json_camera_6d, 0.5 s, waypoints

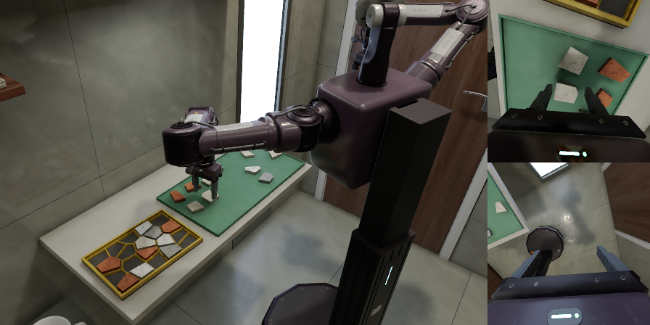R 468 -316 1550, -3 83 56, 82 -29 48, 110. L -133 100 1368, -3 83 56, -87 -30 40, 64. Base. Camera 908, 3 -83 -56
{"right": {"position": [0.468, -0.316, 1.550], "rotation": [-0.565, -0.479, 0.672, 0.825, -0.293, 0.484], "gripper": 0.110}, "left": {"position": [-0.133, 0.100, 1.368], "rotation": [-0.498, 0.471, -0.728, -0.866, -0.304, 0.397], "gripper": 0.064}, "base": [0.000, 0.000, 0.000]}

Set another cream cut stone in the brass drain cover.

{"right": {"position": [0.468, -0.316, 1.550], "rotation": [-0.564, -0.480, 0.671, 0.825, -0.293, 0.484], "gripper": 0.110}, "left": {"position": [-0.123, 0.097, 1.380], "rotation": [-0.610, 0.430, -0.665, -0.792, -0.368, 0.488], "gripper": 0.064}, "base": [0.000, 0.000, 0.000]}
